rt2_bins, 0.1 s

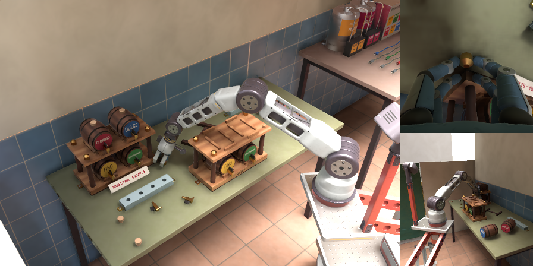R 1012 -295 23, 32 -14 -94, 41 91 0, 21, tips 19 -18 147, 18 19 147, -18 18 146, -18 -19 146. Base. Camera 925 1134 1329, -5 -78 -63, -100 6 0

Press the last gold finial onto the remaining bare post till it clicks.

0 128 128 128 128 128 128 247 128 137 125 128 116 123 128 117 123 128 140 123 128 128 128
